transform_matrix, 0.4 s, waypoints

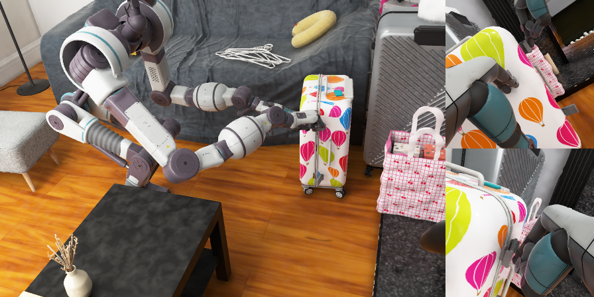R 855 233 452, 26 43 -87, 86 30 40, 0, tips 30 54 100, 26 60 154, 9 54 93. L 692 331 374, 47 1 -88, -88 -1 -47, 119, tips 21 14 152, 30 -130 154, 6 -129 155. Camera 1123 -1343 1521, -34 74 -58, 93 34 -11
right matrix: -0.432 0.865 0.256 0.855 0.852 0.299 0.429 0.233 0.294 0.404 -0.866 0.452; gripper: 0.000; thumb: 0.030 0.054 0.100; index: 0.026 0.060 0.154; middle: 0.009 0.054 0.093
left matrix: 0.015 -0.884 0.467 0.692 -1.000 -0.014 0.006 0.331 0.001 -0.467 -0.884 0.374; gripper: 0.119; thumb: 0.021 0.014 0.152; index: 0.030 -0.130 0.154; middle: 0.006 -0.129 0.155

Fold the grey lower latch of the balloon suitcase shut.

right matrix: -0.432 0.865 0.256 0.855 0.853 0.299 0.428 0.227 0.294 0.403 -0.867 0.449; thumb: 0.030 0.054 0.101; index: 0.026 0.059 0.154
left matrix: 0.015 -0.885 0.466 0.686 -1.000 -0.014 0.005 0.330 0.002 -0.466 -0.885 0.376; thumb: 0.021 0.013 0.152; middle: 0.005 -0.134 0.153
